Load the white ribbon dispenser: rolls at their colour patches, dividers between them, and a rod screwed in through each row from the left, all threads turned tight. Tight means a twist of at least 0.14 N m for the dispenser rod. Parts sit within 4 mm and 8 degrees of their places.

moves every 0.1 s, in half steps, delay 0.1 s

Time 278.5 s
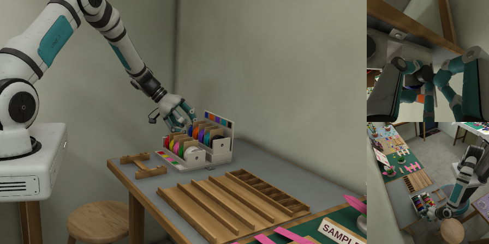C516 R511595560576563486563432537021t500471648i526492609m508511648r495512647l474491608e431489497

R500492498512498478500
hold
hold
hold
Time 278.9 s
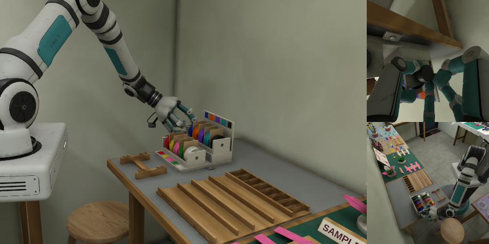C516 R511595560583555491555423533022t500471648i526492609m508511648r495513647l474491608e429489498

Rt500490499m498497498r495494499
Rt500493497m497496497r494493498
Rt500493497r494492498
Rt500492497m497497497r495493498
Rt500488498m499500500r496495499
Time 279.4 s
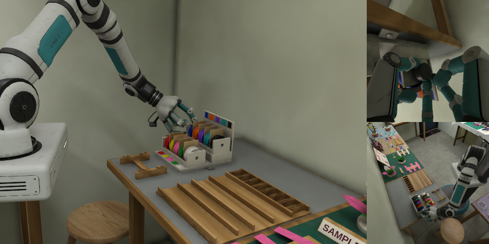C516 R512594560583555491554422532024t500463645i526492609m507508646r492508646l474491608e429489498

Rt500490501m500501501r498497500
Rt500497503m501502501r500499501
Rt500502503r501501501
Rt500504502r502503501
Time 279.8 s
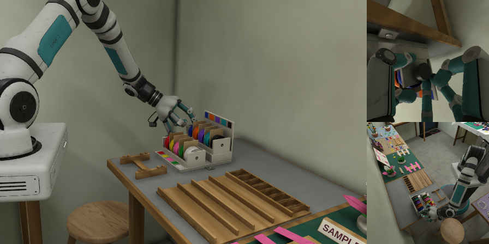C516 R511594560584554491554422532030t500453646i526492609m507509646r492508647l474491608e429489498

Rr503505501
Rr503505500
Rt500501500r502502500
R496496498t500502499r500499499
